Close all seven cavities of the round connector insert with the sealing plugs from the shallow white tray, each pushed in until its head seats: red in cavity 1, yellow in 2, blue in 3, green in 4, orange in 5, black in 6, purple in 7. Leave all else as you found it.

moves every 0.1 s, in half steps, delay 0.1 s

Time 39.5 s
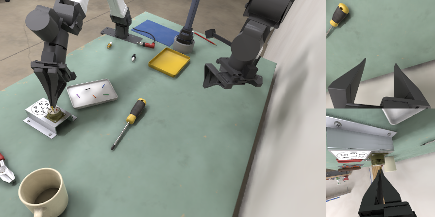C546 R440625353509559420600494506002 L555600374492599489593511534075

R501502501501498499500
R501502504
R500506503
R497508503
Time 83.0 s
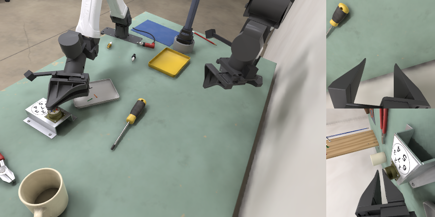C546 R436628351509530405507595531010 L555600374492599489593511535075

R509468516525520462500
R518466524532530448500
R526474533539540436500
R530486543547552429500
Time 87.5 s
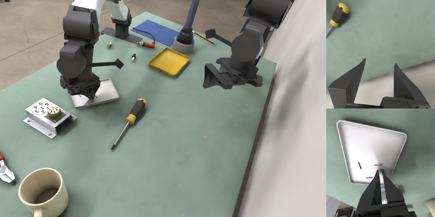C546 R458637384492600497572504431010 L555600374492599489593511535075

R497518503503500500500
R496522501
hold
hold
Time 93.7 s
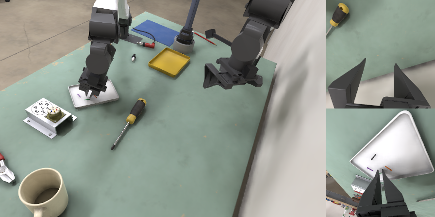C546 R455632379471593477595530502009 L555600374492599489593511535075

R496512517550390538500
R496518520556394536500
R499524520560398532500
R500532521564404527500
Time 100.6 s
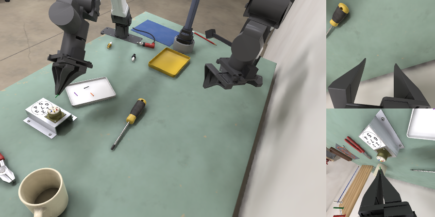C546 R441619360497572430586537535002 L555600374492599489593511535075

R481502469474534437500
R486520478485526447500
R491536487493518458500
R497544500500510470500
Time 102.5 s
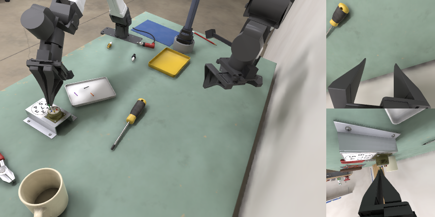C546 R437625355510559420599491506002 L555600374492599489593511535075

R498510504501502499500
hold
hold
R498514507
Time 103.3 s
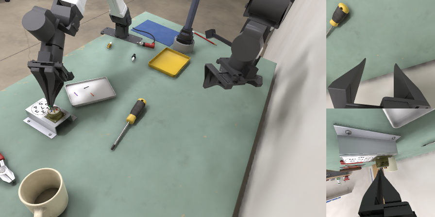C546 R438627355510558419599491506002 L555600374492599489593511535075

hold
hold
R498518507504502499510
R499520508504502499507
R498518507
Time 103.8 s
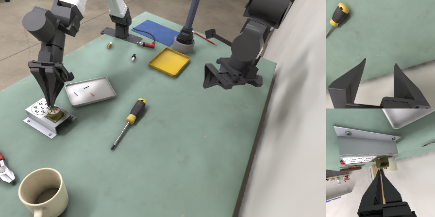C546 R438627355510558419599492506013 L555600374492599489593511535075

hold
R498504504504500499500
R499478496503500500500
R498464489497496505500
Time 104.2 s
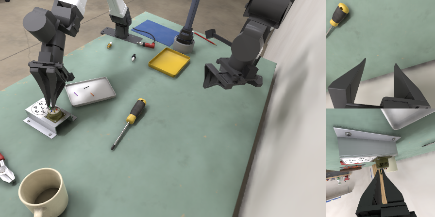C546 R438627355510558419599491506009 L555600374492599489593511535075

R492464485489492515500
R492474485483484529500
R494474481474476547500
R497474481469466565497
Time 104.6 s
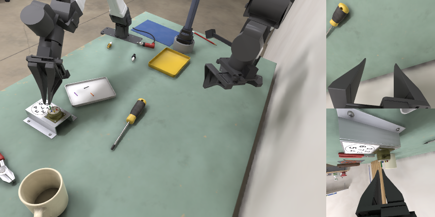C546 R437622353510554417599501512009 L555600374492599489593511535075

R498476483467460580500
R498482486466458589497
R499490490467460596500
R500500494472464595500
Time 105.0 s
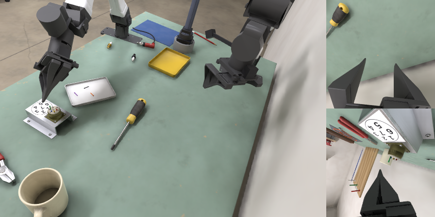C546 R436619350508540409580552530000 L555600374492599489593511535075

R501510499476470588500
R503518500481474575500
R504530504488480559500
R504538507496486544500
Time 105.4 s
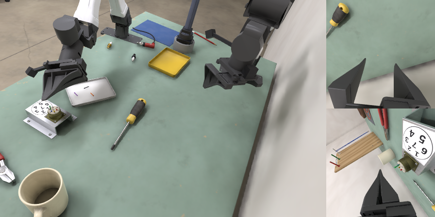C546 R436619349509528404528591530000 L555600374492599489593511535075

R505540506503490527500
R504530504503494516500
R504516502
R501508501
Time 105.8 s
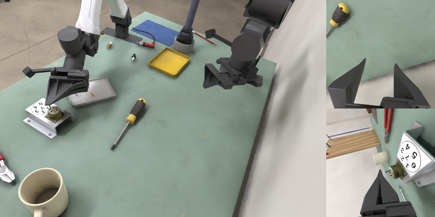C546 R437625350509529405505595530000 L555600374492599489593511535075

hold
hold
R500524506504502499500
R501542510507502496500
R502554514509502495500
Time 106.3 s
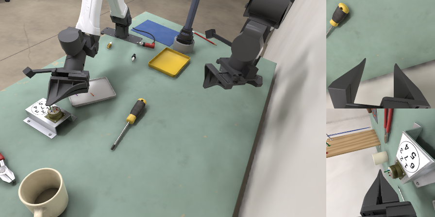C546 R437626350509530405504595530000 L555600374492599489593511535075

R506562516513500494500
R506570519517500493500
R510582520522500491500
R505590527526502490500
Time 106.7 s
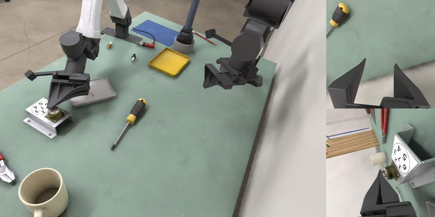C546 R437629351509529405505595530000 L555600374492599489593511535075

R507596532529502488500
R508594530
hold
R507592532529502490500
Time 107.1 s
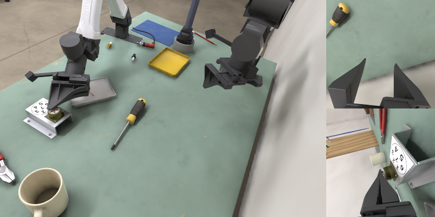C546 R437630351509529405506595530000 L555600374492599489593511535075

hold
R500500500500500500500 L500500500500500500500
hold
hold
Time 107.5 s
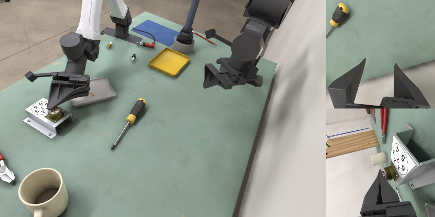C546 R437628350509526404505596527000 L554600374493599489593511534075

hold
hold
R503508503507500496510
R503500503510500494500
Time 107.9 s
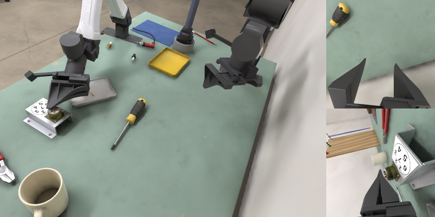C546 R436629350509527404505596528000 L555600374493599489593511535075

R507488507513502491500
R515496516522502483500
R518492529531504475500
R524486540540508470500
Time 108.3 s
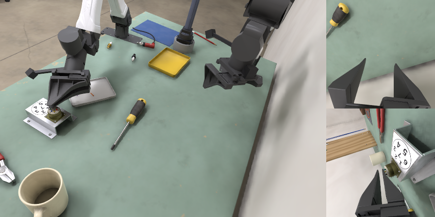C546 R438627352510536407513592538010 L555600374493599489593511535075

R534482550548512463500
R543488561555516459500
R549500574565520456500
R554510586574526456500
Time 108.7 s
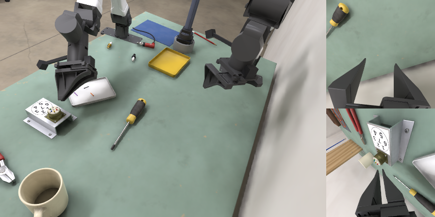C546 R445627363516563424538567564010 L555600374492599489593511534075

R553518590576530462500
R553524590576530465500
R548530578568530472500
R541532568562528480500
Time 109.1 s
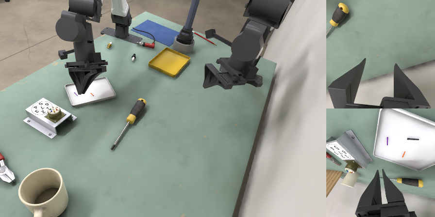C546 R455631380524588460563517576010 L555600374493599489593511535075

R532526549549522486500
R521520530533514492500
R512514513519508494500
R507512505510504496500
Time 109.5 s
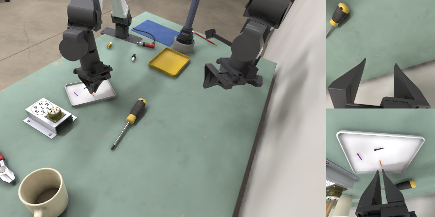C546 R460635389528595485573489567010 L555600374493599489593511535075

R504506499504502499500
R501504499
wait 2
R499508499497500500500
R496512498
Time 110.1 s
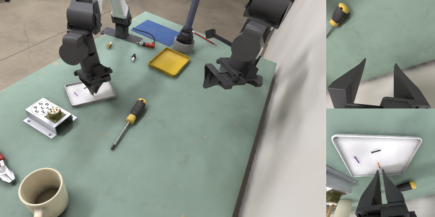C546 R460636389529595487574486566010 L555600374493599489593511535075

R499514501499498499500
R499510499
R499512501
R497514503
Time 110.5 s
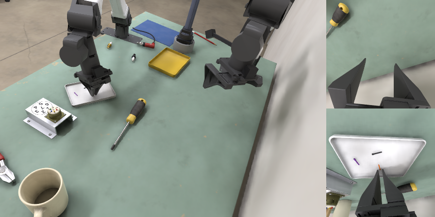C546 R460638389530594486574487566010 L555600374492599489593511534075

R498512504
hold
hold
R498512504501500499503
R498512504501500499503
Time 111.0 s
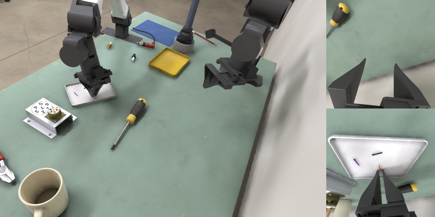C546 R460638389530594485574488566010 L555600374493599489593511535075

R498512504503500500493
hold
hold
hold
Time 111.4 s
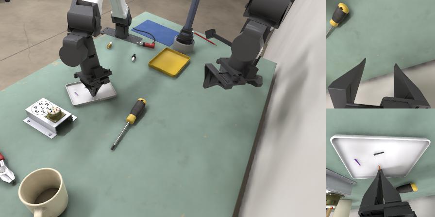C546 R460638389530594485574488566003 L555600374493599489593511535075

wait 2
R498502504503500500497
R498492504503496500500
R499490508501480499500
R499494511497462497506
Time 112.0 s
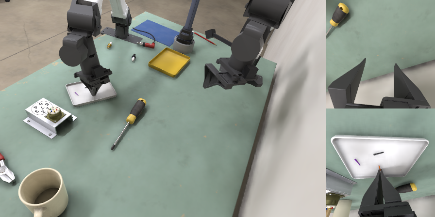C546 R460638389530594486573487567002 L555600374493599489593511535075

R503498519496442493500
R503500524496430493500
R504500529495424491500
R504502529495426491500
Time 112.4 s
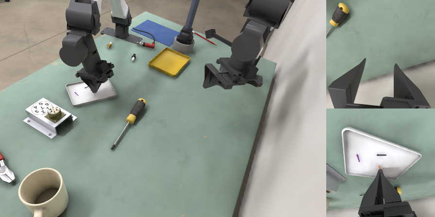C546 R460637393536593496545487588002 L555600374493599489593511535075

R504506523496438493500
R503506519498456494500
R498512513500476497500
R501516507501488499500
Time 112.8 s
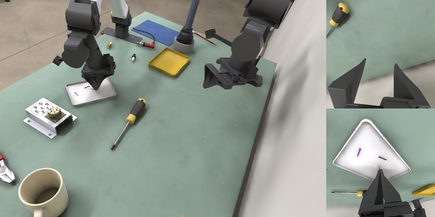C546 R461637397539592509503489599002 L555600374492599489593511534075

hold
hold
R498510504503500500510
R500510503503500500507
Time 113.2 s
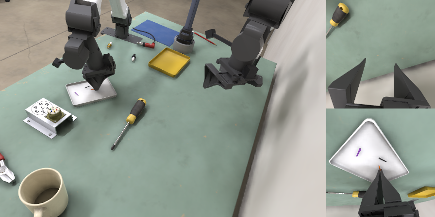C546 R461637398539591510498489599002 L555600374493599489593511535075

R498508504
R496498501
R499486501501500501500
R496482493494498508500
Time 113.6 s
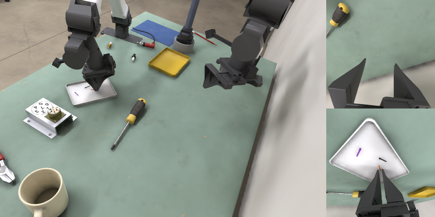C546 R461637398539591511499489599009 L555600374493599489593511535075

R492486485489498518500
R494488487487498530500
R498488491486498539500
R497490500491498548500
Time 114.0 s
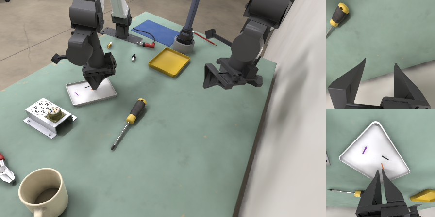C546 R460635396529595506498494600009 L555600374493599489593511534075

R493494504495500555500
R491500511501500561500
R489502515507500563500
R489504512509498559500
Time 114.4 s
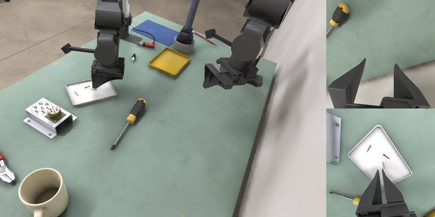C546 R459635396494600502499498600009 L555600374492599489593511534075

R490510506508496549500
R494514505509496537500
R497516505511498528500
R500510503506498516500
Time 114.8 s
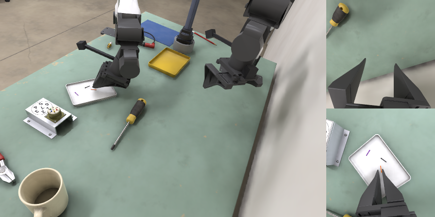C546 R457636397460592506498492600009 L555600374493599489593511535075

R500504500
hold
hold
R500506497501500501500
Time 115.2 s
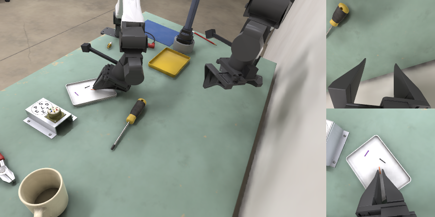C546 R456637398454588508498490599009 L555600374493599489593511535075

R499512496503502500500
R504516496
R504516499501500501500
hold
